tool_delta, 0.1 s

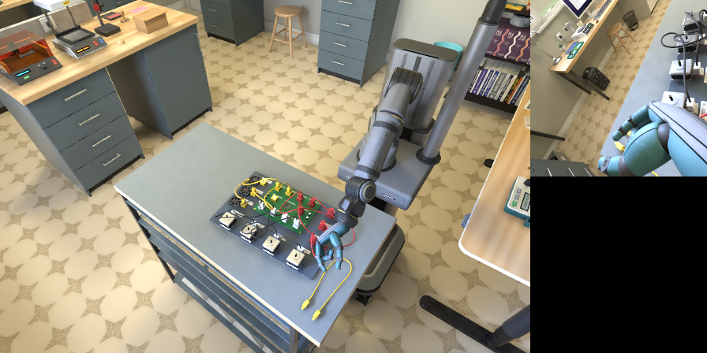R 129 759 386, 1 26 -96, -81 57 15, 15, tips 13 20 105, 13 58 105, 5 37 62. Base. Camera 1758, -4 73 68, 100 5 0

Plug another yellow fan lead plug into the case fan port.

R499508500485506485501t500500500i500500500m500500500 B500500500
